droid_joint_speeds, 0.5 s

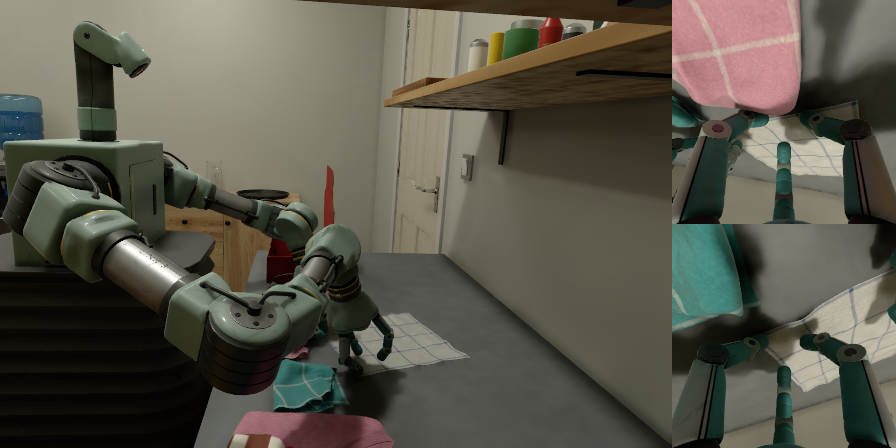R joints 65 35 -70 110 -153 101 166, 531 -107 25, 32 20 -93, 56 75 35, 42, tips 0 -29 147, 25 15 147, -25 15 147. L joints 65 27 -75 119 -159 105 160, 470 23 25, 31 -26 -91, -25 91 -34, 42, tips 0 29 147, 25 -14 147, -25 -14 147. Torso joints 302. Base. Camera 386 -898 443, 10 98 -20, 100 -9 4

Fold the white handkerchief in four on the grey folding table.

[0.09, -0.08, -0.07, -0.15, 0.10, 0.10, -0.13, 0.70, 0.000, 0.000, 0.000, 0.000, 0.000, 0.000, 0.000, 0.000, 0.000, 0.09, -0.03, 0.04, -0.09, 0.13, 0.15, 0.03, 0.69, 0.000, -0.002, 0.000, 0.000, 0.000, 0.000, 0.000, 0.000, 0.000, 0.000, 0.000, 0.000, 0.000]
